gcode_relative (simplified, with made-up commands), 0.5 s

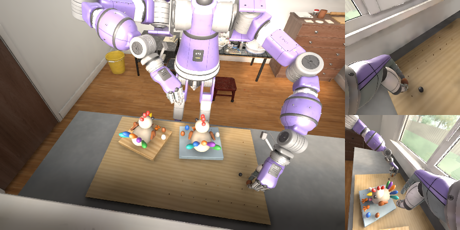R 404 -68 285, -7 19 -98, 69 71 9, 10, tips 15 29 125, 15 65 125, 7 44 74, -10 41 66. L 574 256 42, -8 -25 -97, -95 30 0, 6, tips 15 -32 124, 16 -62 125, 6 -43 70, -10 -40 62. Base. Camera 911 -11 728, -69 -10 -72, -14 99 0

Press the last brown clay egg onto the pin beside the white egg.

T2 G91 G1 X-47.4 Y-25.7 Z57.6 A0.1 B0.0 C-3.9 S0.0
T2 M100 (thumb) 0.2 3.0 1.3
T2 M100 (index) -0.6 -2.5 1.5
T2 M100 (middle) 0.1 -0.2 -4.7
T2 M100 (ring) 0.0 -1.2 -3.8
